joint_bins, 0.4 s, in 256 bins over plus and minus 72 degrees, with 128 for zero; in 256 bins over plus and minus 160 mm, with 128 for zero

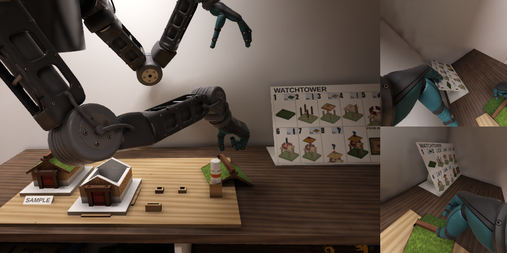R joints 25 3 -55 82 15 -55 52, 473 156 122, -17 40 -90, 97 23 -8, 20, tips 15 23 124, 15 71 125, 6 43 74, -10 40 66. L joints 25 31 3 128 33 -111 18, 487 315 432, 0 0 -100, -100 0 0, 96, tips 15 12 123, 21 -106 124, 4 -106 125, -13 -107 122. Torso joints 726. Base. Camera 405 -710 456, -6 96 -29, 100 5 -4

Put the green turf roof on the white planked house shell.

127 126 127 121 126 134 128 53 128 128 128 128 128 128 128 128 128 128 128 128 128 128 128 128 128 128 128 255 128 128 128 128 128 128 128 128 128 128 128 128 128 128 128 128
